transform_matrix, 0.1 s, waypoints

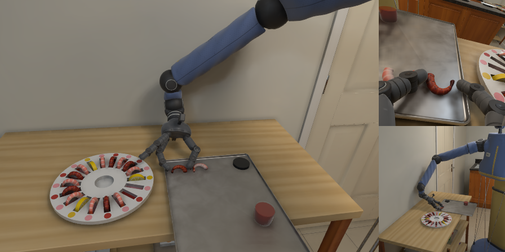R 664 -223 32, -51 75 -42, 77 61 17, 93, tips 0 -35 175, 15 124 157, -15 37 178. Base. Camera 343 381 567, 37 -79 -49, -89 -45 3
matrix: -0.381 0.774 -0.505 0.664 0.241 0.611 0.754 -0.223 0.893 0.166 -0.419 0.032; gripper: 0.093; thumb: 0.000 -0.035 0.175; index: 0.015 0.124 0.157; middle: -0.015 0.037 0.178
base: 0.000 0.000 0.000

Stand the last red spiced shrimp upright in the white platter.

matrix: -0.381 0.776 -0.502 0.660 0.244 0.609 0.755 -0.225 0.892 0.165 -0.421 0.029; gripper: 0.094; index: 0.015 0.127 0.156; middle: -0.015 0.038 0.178
